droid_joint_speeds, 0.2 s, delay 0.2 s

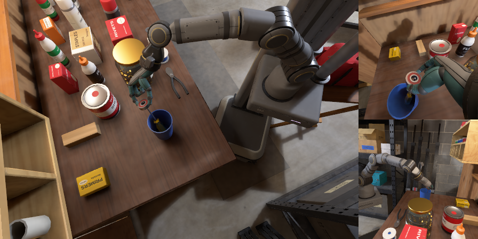R joints 61 35 -8 61 40 59 19, 414 -467 193, 62 41 -67, 23 -91 -35, 23, tips 14 14 105, 13 63 105, 5 38 53. Torso joints 503. Camera 620 -237 743, -32 -16 -93, -36 93 -4

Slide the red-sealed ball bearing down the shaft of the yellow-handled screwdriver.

[-0.02, -0.05, 0.05, 0.31, 0.08, -0.24, -0.16, 0.90, 0.000, 0.000, 0.000, 0.000, 0.000, 0.000, 0.000, 0.000, 0.000, 0.000]
